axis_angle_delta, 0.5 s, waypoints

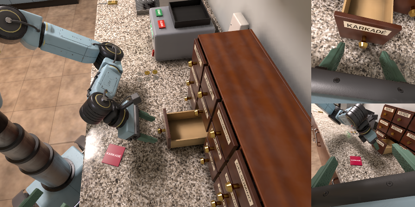R 464 0 181, -20 97 -11, 87 23 44, 110. L 483 329 57, 51 48 -71, 69 -73 -1, 71. Camera 724 86 671, -39 44 -81, 79 62 -4

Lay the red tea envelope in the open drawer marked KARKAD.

right position: 0.0 0.0 0.0
left position: -2.5 -4.2 1.0; rotation: -0.05 0.09 -0.99 32.2; gripper: 7.1
